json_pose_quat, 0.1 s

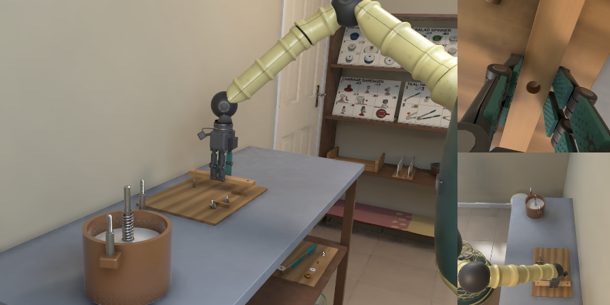R 809 -363 54, 1 0 -100, -13 -99 0, 34. Base. Camera 338 980 484, 31 -92 -24, -94 -33 4
{"arm": {"position": [0.809, -0.363, 0.054], "rotation": [0.000, -0.998, 0.066, -0.004], "gripper": 0.034}, "base": [0.000, 0.000, 0.000]}

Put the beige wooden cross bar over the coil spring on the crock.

{"arm": {"position": [0.807, -0.347, 0.099], "rotation": [0.001, -1.000, 0.005, -0.003], "gripper": 0.000}}
